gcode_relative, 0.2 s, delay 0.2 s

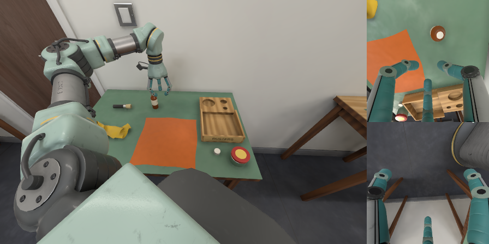R 412 -410 179, 0 0 -100, 0 100 0, 142, tips 0 -82 147, 71 41 147, -71 41 147. L 464 480 142, 0 -1 -100, 67 74 -1, 41, tips 0 29 146, 25 -14 146, -25 -14 147. Base. Head 37 47. Camera 88 48 521, 54 41 -73, 60 -80 0

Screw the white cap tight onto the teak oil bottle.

T1 G91 G1 X0.0 Y0.0 Z0.0 A-0.1 B0.0 C0.0 S142.1
T2 G91 G1 X0.9 Y10.5 Z-0.1 A0.1 B-0.1 C2.3 S41.9
